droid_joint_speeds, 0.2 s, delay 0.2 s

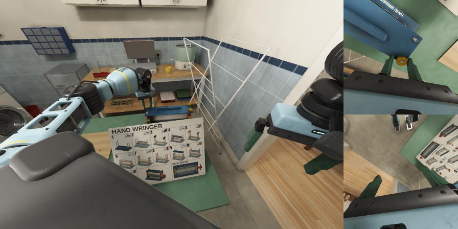R joints 102 29 -62 116 -76 115 -89, 346 -116 1193, 0 0 -100, 0 100 0, 110. L joints 95 44 -86 51 -94 88 -121, 581 457 996, -1 1 -100, -79 61 1, 35. Torso joints 503. Base. Head 27 40. Camera 108 39 1438, 68 35 -64, 45 -89 0

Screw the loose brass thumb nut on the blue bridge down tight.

[0.00, 0.00, 0.00, 0.00, 0.00, 0.00, 0.00, 0.00, 0.00, 0.00, -0.01, 0.02, -0.03, 0.01, 0.25, 0.68, 0.000, 0.000, 0.000, 0.00, 0.00, 0.00]
